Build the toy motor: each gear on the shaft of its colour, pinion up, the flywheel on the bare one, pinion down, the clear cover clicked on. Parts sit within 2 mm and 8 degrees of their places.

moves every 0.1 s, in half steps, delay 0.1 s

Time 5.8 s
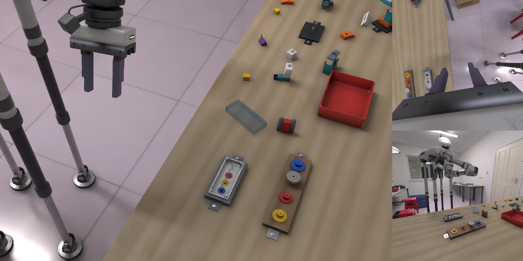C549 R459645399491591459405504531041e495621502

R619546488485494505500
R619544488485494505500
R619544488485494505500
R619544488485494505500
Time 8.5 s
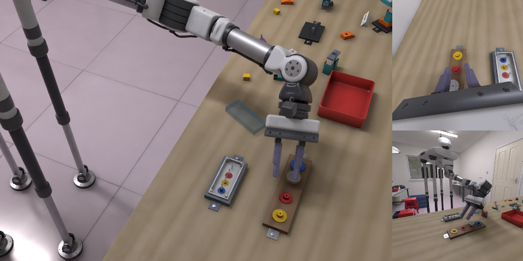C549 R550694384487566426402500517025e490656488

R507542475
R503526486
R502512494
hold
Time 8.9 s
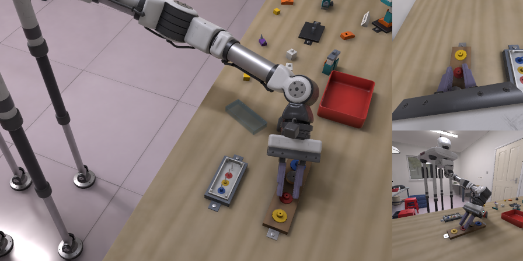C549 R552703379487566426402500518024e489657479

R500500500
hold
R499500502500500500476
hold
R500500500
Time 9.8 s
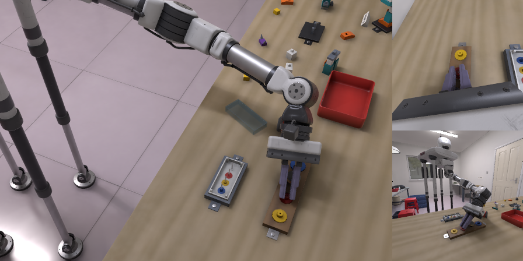C549 R551703378487566426402500518011e489657479

R502492501
R500484500
R500476500
R497472501
R481466510500504500500
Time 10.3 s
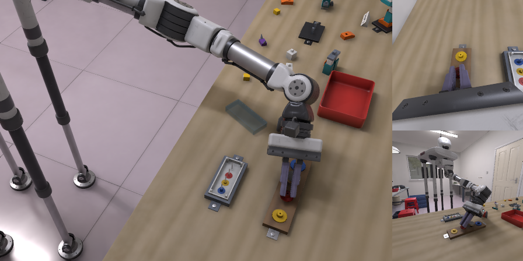C549 R551700378487566426402500517010e490656480

R456462520500510500500
R428474536499516502500e489528566
R405490546499522502500
R399498551500526500500
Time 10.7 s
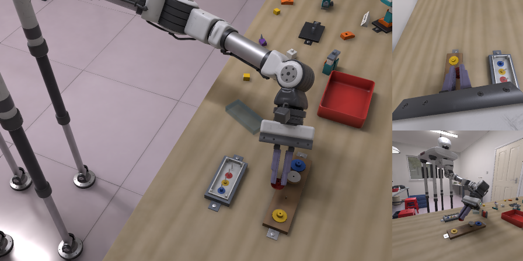C549 R543693383483566427403500523010e489658490

R402502548500526500500
R420506539499520502500
R441512528499514502500
R469514514
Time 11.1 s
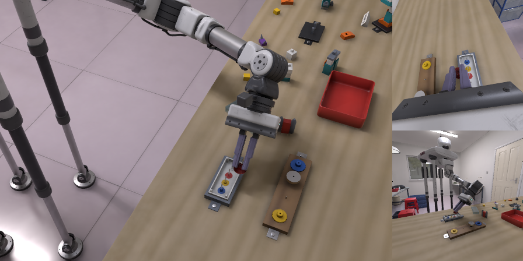C549 R524694393472566431408501538010e484666504

R487516506502504501500
hold
hold
hold
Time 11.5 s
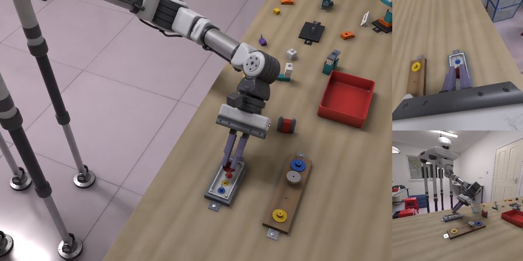C549 R520696395469566432409500542010e483668506

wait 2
R502502501
R502504501
R502508501
R500510500
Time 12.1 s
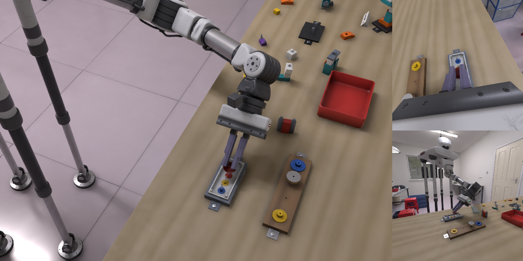C549 R520697395469566432409500542010e483668506

R500512500
R500512500
R500510500
R500510500
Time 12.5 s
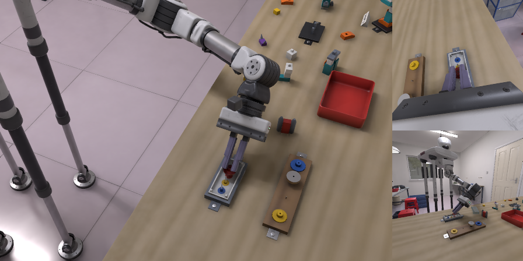C549 R520699395469567432409500542010e482669505

R500512500
R500512500
R500510500
R500510500
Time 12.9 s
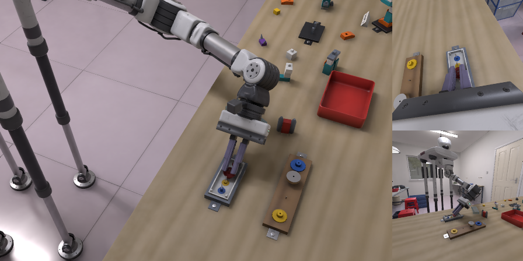C549 R520701395469566432409500542010e482670505

R500512500
R500512500
R500508500
hold
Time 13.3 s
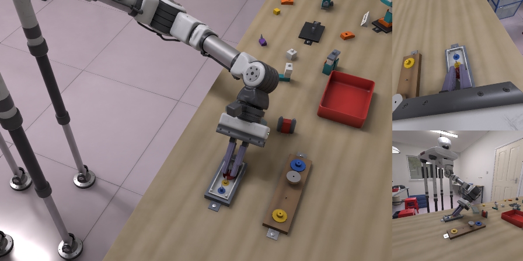C549 R520704395469566432409500542010e481670505

hold
R500502500500500500510
hold
hold
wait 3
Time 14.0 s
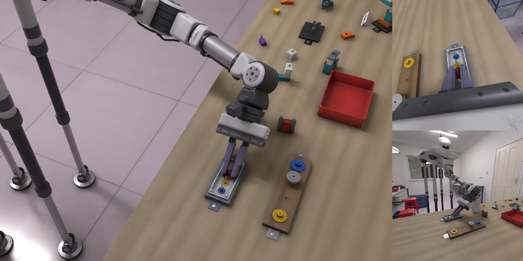C549 R520704395469566432409500542020e481671505

R501492498
R501476498
R510458491500498500500
R527446478500494500500
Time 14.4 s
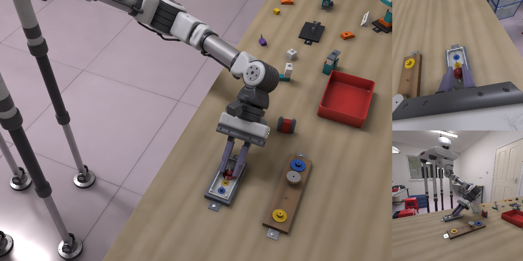C549 R520702395469566432409500542020e482670505

R550454454500486500500
R575474434497480501500
R588494421497476501500
R591502418498474499500
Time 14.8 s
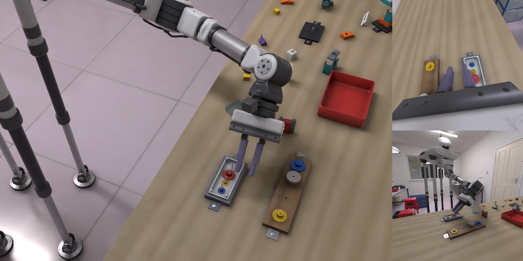C549 R530693386475566429406500534020e487662497

R577512428498478499500
R555526443498484499500
R531536462501490498500
R512536479501494498500
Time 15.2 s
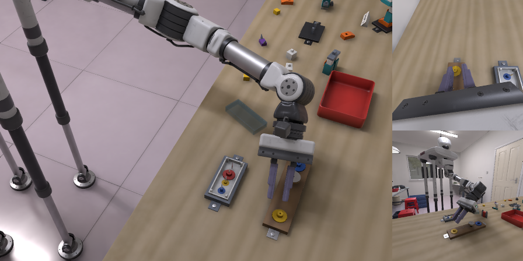C549 R545695371485565426402499520020e489656478

R502532488
R499528491
R500516494
hold
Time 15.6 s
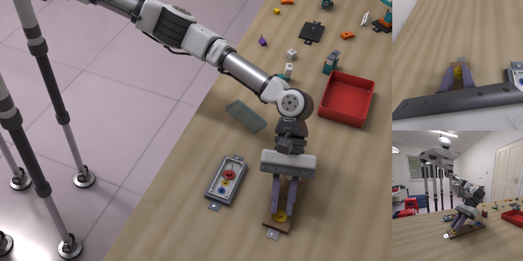C549 R546702367487565425402500517020e488657473

R500502500
hold
hold
R500500500500500500479
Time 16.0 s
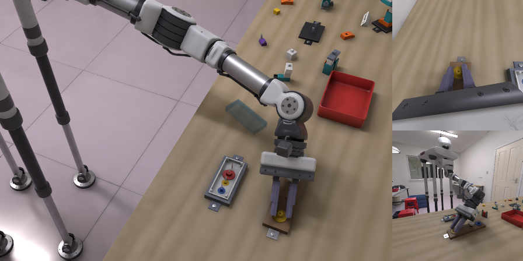C549 R546703367487565425401500517020e488657472

hold
hold
hold
hold
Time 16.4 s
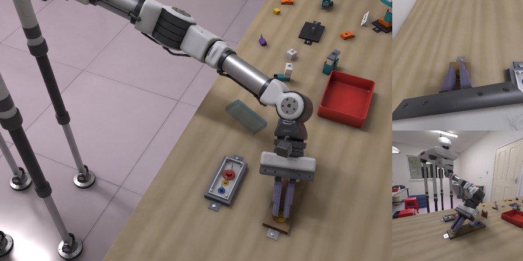C549 R546703367487565425402500517011e488657472

hold
R500496500
R500488500
R500480500
R500474500
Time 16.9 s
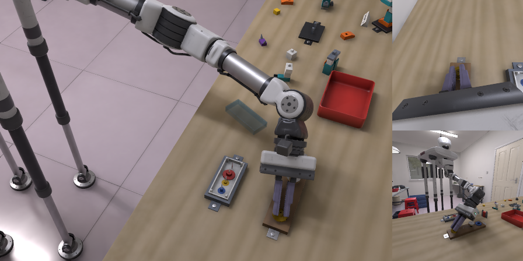C549 R546701367487565425402500517010e488657473

R491466507500504500500
R473460522500508500500
R446468542500514500500
R421484559500520500500
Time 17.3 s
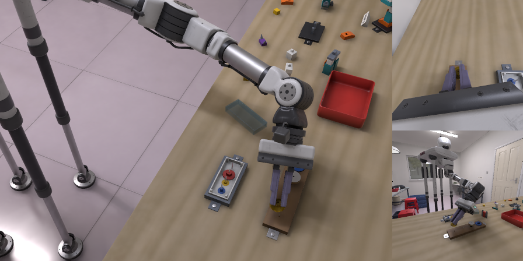C549 R543694370485565426402501521010e489656477

R410496567499524502500
R407502570499526502500e475546580
R418504562499522502500
R436510547502518501500
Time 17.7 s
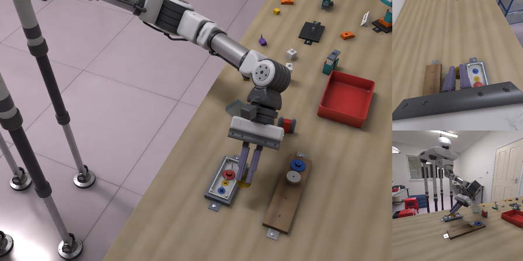C549 R525693384473565429407501536010e486663496

R459514530502512501500
R482516515
R495512502499502502500
R500506500
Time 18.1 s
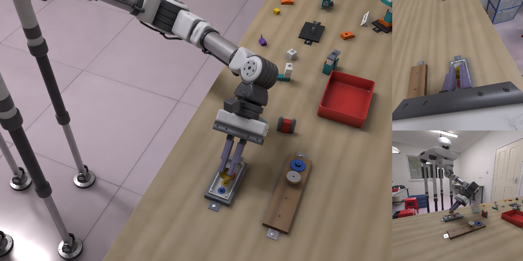C549 R518695390468565431409500542010e483668503

hold
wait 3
R500502500
R500504500
R500508500
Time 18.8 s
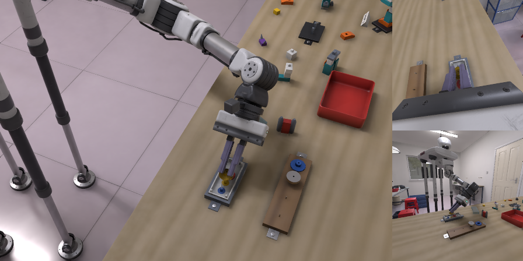C549 R518696390468565431409500542010e483668503

R500508500
R500508500
R500510500
R500510500
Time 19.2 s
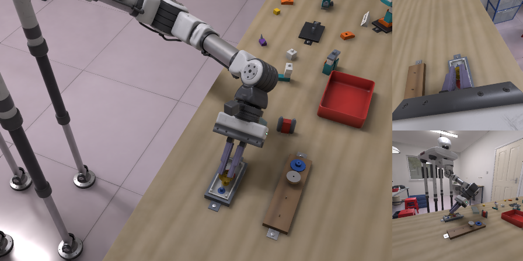C549 R518698390468565431409500542010e483669503

R500510500
R500508500
R500508500
R500508500
